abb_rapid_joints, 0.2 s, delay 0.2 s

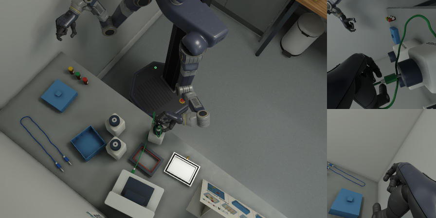R joints 23 43 0 115 38 -96 -3, 530 -230 333, 43 28 -86, 87 14 48, 36, tips 15 12 112, 15 82 113, 6 43 74, -10 40 66, -21 39 59. L joints 63 19 3 105 85 -110 -133, 403 385 213, 94 1 -35, -3 100 -6, 7, tips 18 -31 106, 18 -63 108, 7 -44 72, -10 -41 62, -22 -39 56. Torso joints 580. Base. Camera 743 655 1652, -28 -21 -94, -79 60 10
T_ROB_R: MoveAbsJ [22.5,43.4,-0.2,114.6,38.4,-96.2,-2.9], vmax, fine, tool0;
T_ROB_R: g_MoveTo 35.9;
T_ROB_R: Set_thumb [15.1,11.5,111.5];
T_ROB_R: Set_index [14.9,81.7,112.6];
T_ROB_R: Set_middle [6.1,43.3,74.4];
T_ROB_R: Set_ring [-10.2,40.4,65.8];
T_ROB_R: Set_little [-21.2,39.2,59.3];
T_ROB_L: MoveAbsJ [63.0,18.5,3.5,105.1,85.0,-109.6,-133.4], vmax, fine, tool0;
T_ROB_L: g_MoveTo 7.3;
T_ROB_L: Set_thumb [17.6,-31.0,105.8];
T_ROB_L: Set_index [18.0,-63.0,107.6];
T_ROB_L: Set_middle [6.5,-43.5,72.4];
T_ROB_L: Set_ring [-10.2,-41.3,62.5];
T_ROB_L: Set_little [-21.8,-39.2,55.9];
Set_torso [579.9];
Set_base [0.0,0.0,0.0];

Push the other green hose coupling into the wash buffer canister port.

T_ROB_L: MoveAbsJ [63.0,18.5,3.5,105.0,85.0,-109.6,-133.5], vmax, fine, tool0;
T_ROB_L: g_MoveTo 0.0;
T_ROB_L: Set_thumb [17.6,-35.0,105.8];
T_ROB_L: Set_index [19.0,-55.7,107.8];
T_ROB_L: Set_middle [6.5,-43.8,73.6];
T_ROB_L: Set_ring [-10.2,-40.0,66.3];
T_ROB_L: Set_little [-21.1,-38.7,59.2];
